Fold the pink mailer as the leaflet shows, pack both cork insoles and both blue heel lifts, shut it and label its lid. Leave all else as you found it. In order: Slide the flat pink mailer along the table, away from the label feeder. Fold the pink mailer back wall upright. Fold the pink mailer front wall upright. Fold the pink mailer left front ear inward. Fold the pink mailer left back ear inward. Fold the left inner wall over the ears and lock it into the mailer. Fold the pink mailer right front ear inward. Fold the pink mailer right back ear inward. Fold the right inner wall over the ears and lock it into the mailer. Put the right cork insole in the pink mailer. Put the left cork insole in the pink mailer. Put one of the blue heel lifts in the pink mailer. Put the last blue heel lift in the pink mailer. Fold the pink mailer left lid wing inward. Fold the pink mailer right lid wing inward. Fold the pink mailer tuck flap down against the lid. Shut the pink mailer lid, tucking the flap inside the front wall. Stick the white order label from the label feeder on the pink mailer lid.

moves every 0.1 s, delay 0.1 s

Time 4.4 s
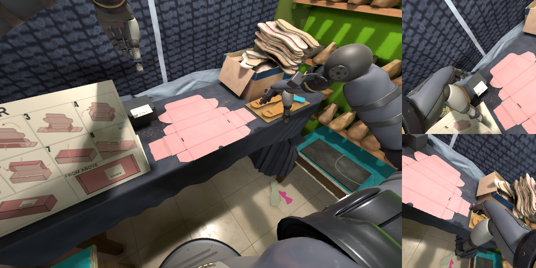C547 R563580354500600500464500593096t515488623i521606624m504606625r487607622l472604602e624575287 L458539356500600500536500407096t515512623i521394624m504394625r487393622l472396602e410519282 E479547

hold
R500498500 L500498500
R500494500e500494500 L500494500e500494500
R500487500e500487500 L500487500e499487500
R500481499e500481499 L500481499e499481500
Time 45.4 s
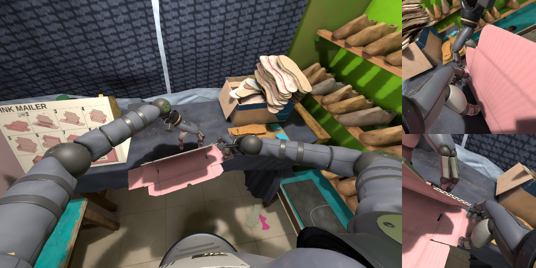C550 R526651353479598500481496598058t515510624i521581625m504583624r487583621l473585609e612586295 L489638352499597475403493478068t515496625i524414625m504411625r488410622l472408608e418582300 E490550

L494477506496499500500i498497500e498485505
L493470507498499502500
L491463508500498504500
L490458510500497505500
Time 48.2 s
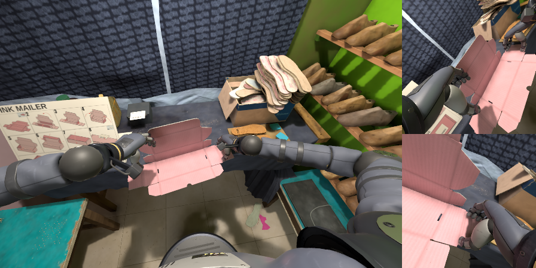C549 R526651353479598500481496598058t515510624i521581625m504583624r487583621l473585609e612586295 L452614322506598519473520406071t515496625i521410625m504410625r488409622l472407608e369566258 E490550

L480551489504489499500
L482547492504490500500
L483543495504489501500
L485540496504489500500
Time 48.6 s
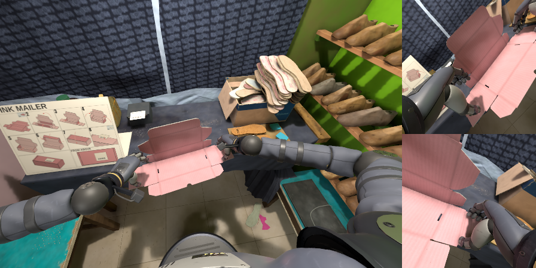C549 R526651353479598500481496598058t515510624i521581625m504583624r487583621l473585609e612586295 L442637316503596526490526404071t515496625i521410625m504410625r488409622l472407608e368578245 E490550

L489535497504491500500e505516494
L492528499503493500500
L495520504
L496514508500498501500
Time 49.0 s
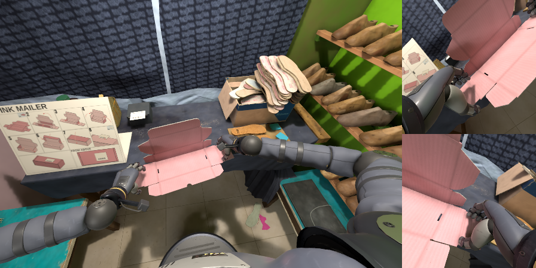C549 R526651353479598500481496598058t515510624i521581625m504583624r487583621l473585609e612586295 L438649315501595531500531405071t515496625i521410625m504410625r488409622l472407608e369583243 E490550

L497508510
L498505510500500500500
L498503509
L498501507500501500500
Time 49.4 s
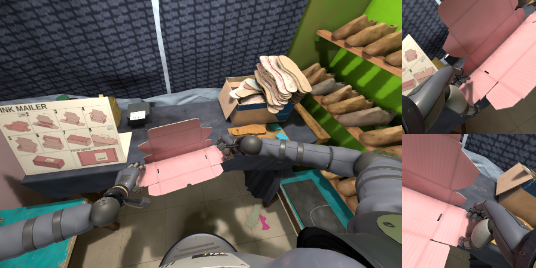C549 R526651353479598500481496598058t515510624i521581625m504583624r487583621l473585609e612586295 L437652319500595531501531405071t515496625i521410625m504410625r488409622l472407608e370585244 E490550

L497501509500503500500
L496501513499504500500
L495500517499504500500
L494500518500505500500
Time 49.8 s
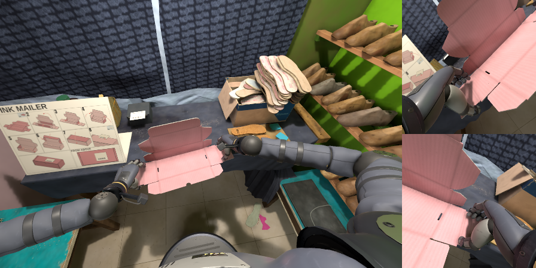C549 R526651353479598500481496598058t517510624i521581625m504583624r487583621l473585609e612586295 L436652322501595531497531405073t515498625i521410625m504410625r488409622l472407608e370584245 E490550

L494501519500505500500t500499499
L495501519500505500500t500498499
L496501518500505500500
L496501515500504500500t499497500
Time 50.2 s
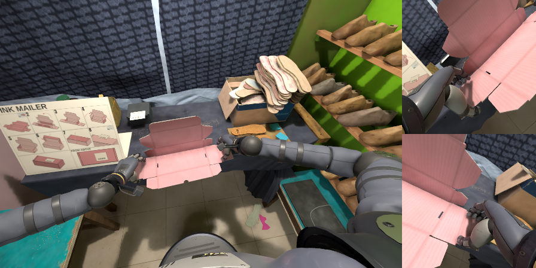C549 R526651353479598501482495598057t520511624i521581625m503583624r487582621l473585609e612586295 L433652330504595531489531406073t516498624i521410625m504410625r488409622l472407608e370581248 E490550

L498501511500503500500
L499501508e499496505
L499501505t498497501
hold
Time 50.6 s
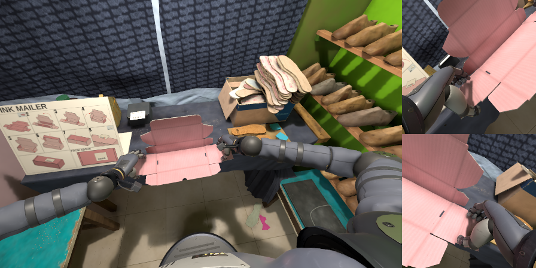C549 R526651353479598501482495598056t520511624i521581625m503582624r487583621l473585609e612586295 L433652333505595531486531406073t516498624i521410625m504410625r488409622l472407608e370580250 E490550

Rt495501501
hold
hold
hold
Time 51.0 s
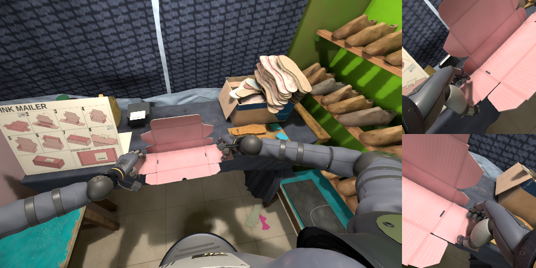C549 R526651353479598500481496598056t520511624i521581625m503582624r487583621l473585609e612586295 L432652333505595531487531406071t515496625i521410625m504410625r488409622l472407608e370580250 E490550

L500501501
hold
L501501501
hold
Lt499500500
hold
R502512498 L500500499
R503508498 L501498495t500500499
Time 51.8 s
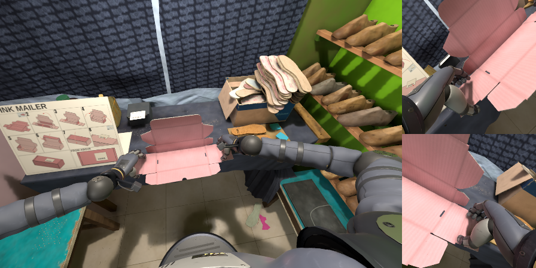C550 R526651352479598500481496598055t520512624i521581625m503582624r487583621l473585609e612586295 L433652333505595531487531406071t514496625i521410625m504410625r488409622l472407608e370580249 E490550

R504502498 L503495488500501500500
R504494499 L506492479500502500500t501501500
R501484498500495498500 L508489470500503500500
R494475496500487496500t499499500i500501500m500500501 L510488465500503500500
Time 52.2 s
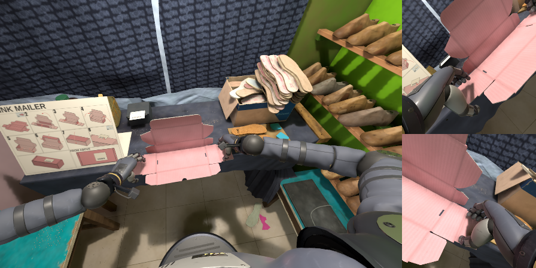C550 R527649351479598499481497598055t516512625i521581625m504582625r487583621l473585609e613585294 L434649325505595531485531406071t514496624i521410625m504410625r488409622l472407608e368578245 E490550

R489474493500482493500 L509489466500503500500
R488478492500480492500 L508492473499503500500
R490486493500484494500 L505495484499502500500
R496494497
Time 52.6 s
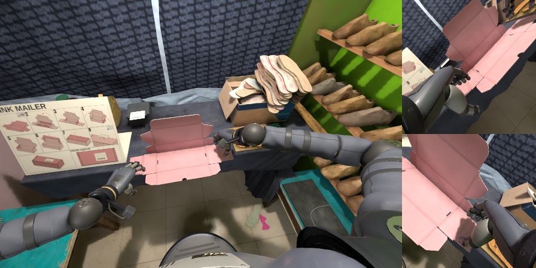C550 R523639348490599495456500590056t515511625i521582625m504582626r487583621l473585609e613579298 L438644313506595530481531407072t515497625i521410625m504410625r488409622l472407608e366575237 E490550

L501500499500501500500
R501501500500500500500
R500501500
hold
hold
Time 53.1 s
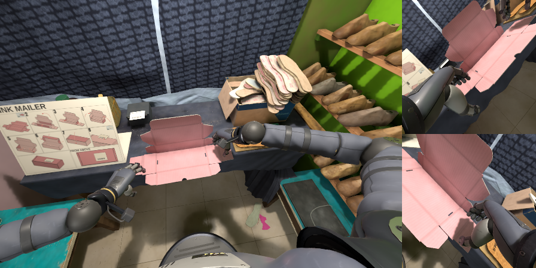C550 R522638348491599495453500588056t515511625i521582625m504582626r487583621l473585609e613578299 L438644312507595530480531407072t515497625i521410625m504410625r488409622l472407608e365575236 E490550

R500500500 L500500498
hold
hold
L500500500
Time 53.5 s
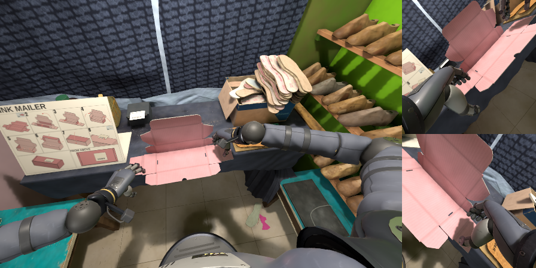C550 R522638348491599495453500588056t515511625i521582625m504582626r487583621l473585609e613578299 L438644311507595530480531407072t515497625i521410625m504410625r488409622l472407608e365575236 E490550

hold
R500500499t500496500i500504500m500504500r500504500l500504500 Lt500505500i500495500m500495500r500495500l500496498
R498498496499500499500t500487500i500513500m500513500r500512500l500511497 L499501497t500513499i500491500m500487500r500490500l500492496
R494496493498499497500t500480499i500517501m500521500r501517500l500516494 L499502493t500515498i500485498m500485500r500487500
R489493488496498495500t500480498i500519499m500520500r501517500l500514493 L498503491i500489499r500491500l500493497
R485491484495497493500 L499503491r500493500l499494497
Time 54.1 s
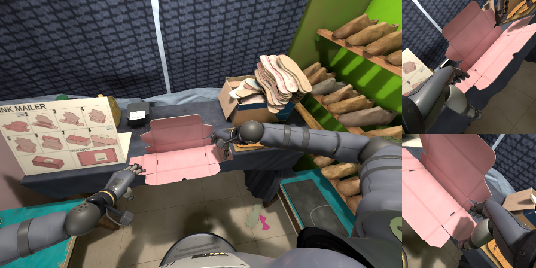C550 R520637345495600491452505588093t515493624i521601626m504601626r488600622l473598606e610578301 L438645309507595530480531407096t515511623i521396624m504395625r487397622l473403606e365574234 E490550

R481489482494497491500r500507500e479496521 L507503492501501499500l499493497
R478488482493497491500 L518503491503503499500l499495497
R476489485493496491500l499504498 L531505488505505499500e507519509
R474493489493496491500 L539506485507506499500e511526512
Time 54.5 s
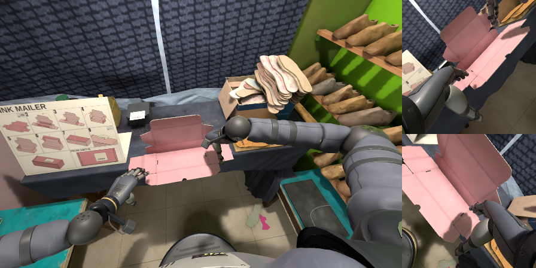C550 R513633338507598483450518585096t515487623i521605624m504606626r488606622l473601604e604577308 L443646306508594533478534409096t515512623i521394624m504394625r487393622l472397603e366576234 E490550

R470499494494495492500 L540506485507505498500
R466507498494495493500 L536508486507504498500
R467514500495496494500 L528511488507502498500
R472519501497497496500 L521515489507501497500
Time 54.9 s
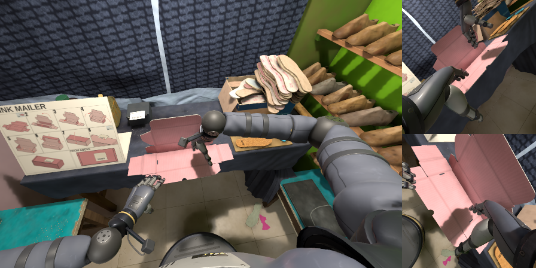C550 R498634335520594474447533578096t515487623i521605624m504606626r488607622l472604602e582579319 L460650299514589543473545415096t515512623i521394624m504394625r487393622l472396602e373591238 E490550

R481522502499498498500 L516519491507500497500
R489522502 L512523492507499498500
R495521501 L509530494509498498500e516523497
R497519501 L507534495511497497500e520526497
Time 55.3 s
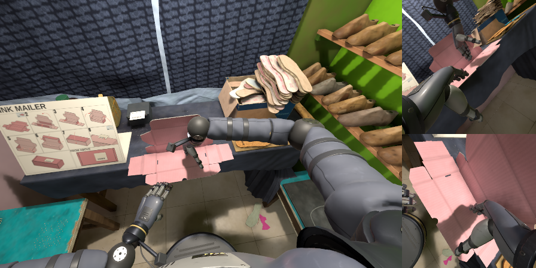C550 R493643336523594474446535577096t515487623i521605624m504606626r488607622l472604602e575583320 L466659296516583553476556421096t515512623i521394624m504394625r487393622l472396602e379601236 E490550

R499515500 L505534496511496496500e522526496
R500510500500500500500 L504531498510496497500e522524497
R502509497 L502524502506497499500e517516501
R502510495m501503500 L500517506
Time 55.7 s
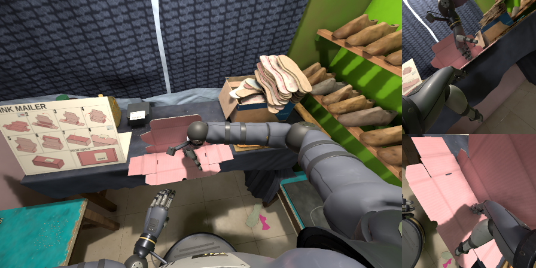C550 R492646337522594475446533577096t515487623i521605624m503603625r488607622l472604602e575585320 L468671296517574565482567428096t515512623i521394624m504394625r487393622l472396602e386609235 E490550

R503511494m501504500 L499512508
R503511494m502504500 L499508507
Rm502504501 L499504505
Rm503504501
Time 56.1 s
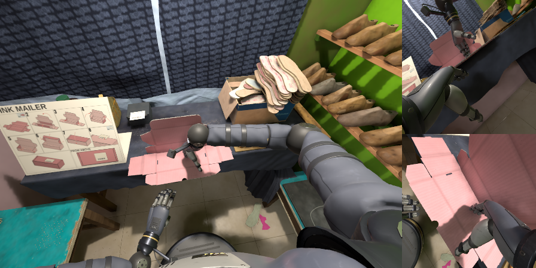C550 R492647336521595477446531578096t515487623i521605624m502605624r488607622l472604602e575585319 L467676298516574565482567428096t515512623i521394624m504394625r487393622l472396602e389612237 E490550

hold
Rm504504502
Rm504505502
hold
R502510495
Rm504505501 L499500501
Rm504505501
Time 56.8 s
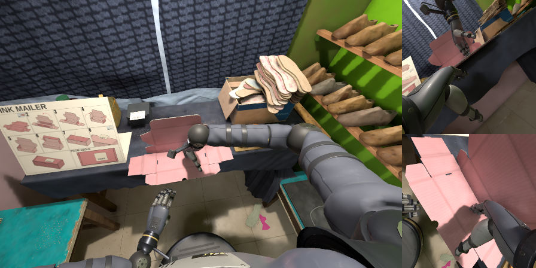C550 R492647336521595478446530579096t515487623i521605624m503606625r488607622l472604602e575585319 L467676299516574565482567428096t515512623i521394624m504394625r487393622l472396602e389612237 E490550

hold
Rm505506501
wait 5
Rm505506500
Rm505507500
hold
hold
Rm505507499
hold
hold
hold
Rm504507500
L501500505
L506500513
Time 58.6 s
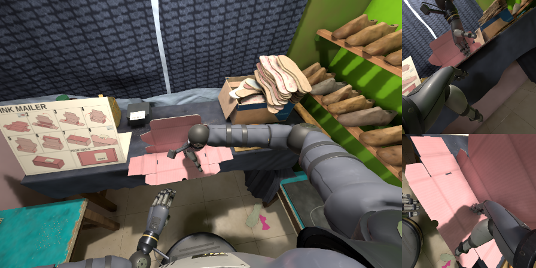C550 R492647336521595478446530579096t515487623i521605624m504606625r488607622l472604602e575586319 L467676299516574565482567428096t515512623i521394624m504394625r487393622l472396602e389612237 E490550

R501511496 L510500520
R501512495 L512500523
L510498519
L505494510
